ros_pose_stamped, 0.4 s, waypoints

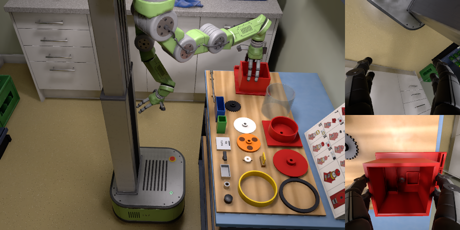R 533 162 956, 0 0 -100, 5 100 0, 126, tips 19 -77 144, 18 73 146, -18 73 146, -18 -77 144. L -2 257 591, -44 24 -87, -80 -55 25, 126, tips 18 74 147, 18 -74 147, -18 -74 147, -18 74 147. Base. Camera 160 -1186 1939, -1 71 -70, 100 3 1
right_pose: {position: {x: 0.5328, y: 0.1620, z: 0.9563}, orientation: {x: 0.023, y: 1.000, z: 0.002, w: 0.000}}
right_gripper: {position: 0.1261}
right_thumb: {thumb_x: 0.0188, thumb_y: -0.0772, thumb_z: 0.1438}
right_index: {index_x: 0.0184, index_y: 0.0733, index_z: 0.1457}
right_middle: {middle_x: -0.0184, middle_y: 0.0727, middle_z: 0.1458}
right_ring: {ring_x: -0.0184, ring_y: -0.0773, ring_z: 0.1439}
left_pose: {position: {x: -0.0024, y: 0.2573, z: 0.5907}, orientation: {x: 0.841, y: -0.476, z: -0.258, w: 0.003}}
left_gripper: {position: 0.1261}
left_thumb: {thumb_x: 0.0184, thumb_y: 0.0740, thumb_z: 0.1466}
left_index: {index_x: 0.0184, index_y: -0.0741, index_z: 0.1465}
left_middle: {middle_x: -0.0184, middle_y: -0.0741, middle_z: 0.1465}
left_ring: {ring_x: -0.0184, ring_y: 0.0741, ring_z: 0.1465}
base: {forward: 0.0000, left: 0.0000, turn_left: 0.000}

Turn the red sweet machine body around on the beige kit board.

right_pose: {position: {x: 0.5316, y: 0.1629, z: 0.9546}, orientation: {x: 0.009, y: 1.000, z: -0.001, w: 0.000}}
right_thumb: {thumb_x: 0.0188, thumb_y: -0.0787, thumb_z: 0.1436}
right_index: {index_x: 0.0184, index_y: 0.0744, index_z: 0.1456}
right_middle: {middle_x: -0.0184, middle_y: 0.0734, middle_z: 0.1463}
right_ring: {ring_x: -0.0184, ring_y: -0.0785, ring_z: 0.1438}
left_pose: {position: {x: -0.0025, y: 0.2574, z: 0.5906}, orientation: {x: 0.841, y: -0.476, z: -0.258, w: 0.003}}
base: {forward: 0.0001, left: 0.0003, turn_left: 0.000}
